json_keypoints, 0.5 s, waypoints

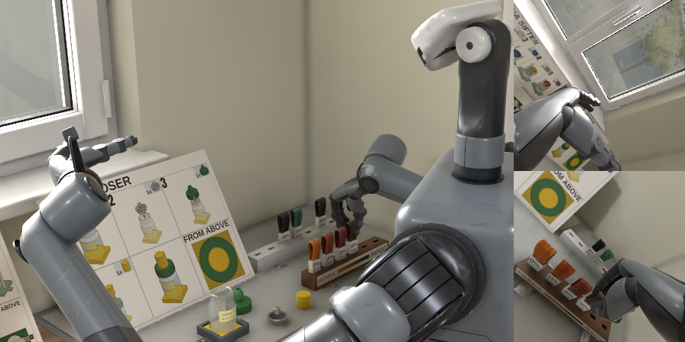R 413 -554 94, -6 -17 -98, 94 -34 0, 8, tips 17 33 123, 24 58 124, 6 58 124, -14 43 56. L 627 45 438, -4 -99 12, -97 7 25, 96, tips 17 13 122, 29 -106 124, 6 -107 125, -18 -107 121. Camera -140 1105 839, 40 -86 -33, -91 -41 -3
{"right": {"points": [419.9, -533.4, 212.3, 399.1, -549.5, 94.3, 425.9, -559.1, 94.3], "thumb": [16.9, 33.3, 123.1], "index": [24.5, 58.0, 124.5], "middle": [5.6, 58.3, 124.3], "ring": [-13.6, 42.8, 56.1]}, "left": {"points": [631.5, 164.1, 424.1, 570.8, 49.0, 452.6, 682.9, 41.2, 423.9], "thumb": [16.8, 12.6, 122.0], "index": [29.1, -105.9, 123.5], "middle": [5.6, -106.9, 124.6], "ring": [-18.0, -107.0, 121.0]}}

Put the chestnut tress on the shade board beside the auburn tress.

{"right": {"points": [420.1, -533.6, 210.4, 398.1, -549.3, 92.4, 427.2, -559.7, 92.5], "thumb": [16.9, 32.0, 123.2], "index": [24.5, 59.0, 124.5], "middle": [5.6, 59.3, 124.4], "ring": [-13.4, 42.4, 56.4]}, "left": {"points": [631.7, 164.1, 424.0, 571.0, 49.0, 452.5, 683.1, 41.2, 423.8]}}
